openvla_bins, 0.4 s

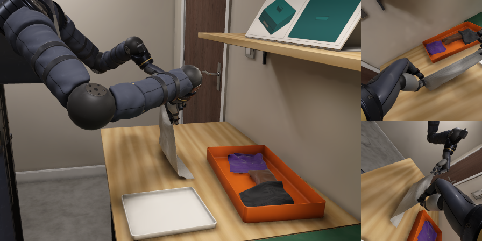R -23 4 1118, 7 82 56, -42 -49 77, 0, tips 6 46 123, 17 48 125, 7 46 63, -10 43 56, -22 42 51. L -73 -79 1318, -2 100 -2, -98 -3 -20, 0, tips 14 -41 125, 17 -51 126, 7 -45 63, -10 -43 56, -22 -42 51. Base. Camera 520, 2 -96 -28

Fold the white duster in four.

111 146 129 128 128 128 0 128 128 128 128 128 128 128 128 128 128 128 128 128 128 128 110 146 129 128 128 128 0 128 128 128 128 128 128 128 128 128 128 128 128 128 128 128 128 128 128
